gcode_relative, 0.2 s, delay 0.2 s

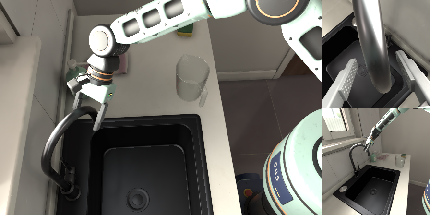R 717 -139 1080, 38 55 -74, 83 -56 0, 61. Camera 543 219 1809, -4 -47 -88, -100 6 1

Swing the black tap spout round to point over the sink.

G91 G1 X0.0 Y0.0 Z0.0 A0.0 B0.0 C0.0 S21.4
